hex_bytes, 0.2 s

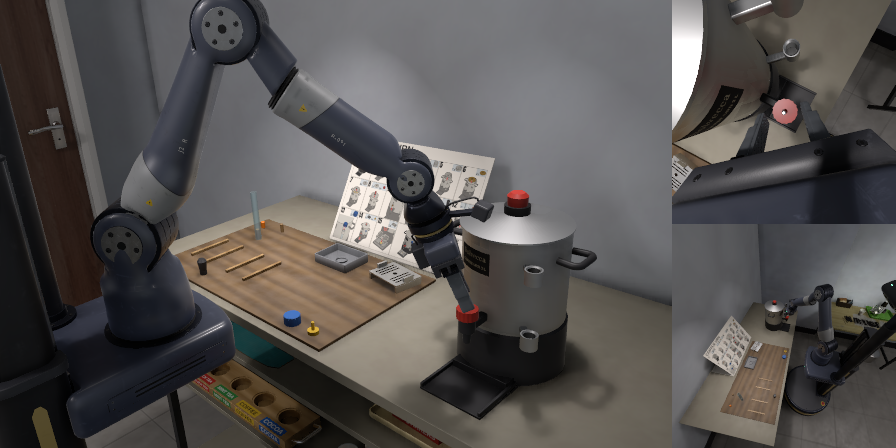R 179 491 870, 38 93 -3, -7 -1 -100, 46. Base. Camera 1460, -2 38 93, 100 6 0

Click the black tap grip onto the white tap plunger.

7197146EF8317E279B8E0800800800
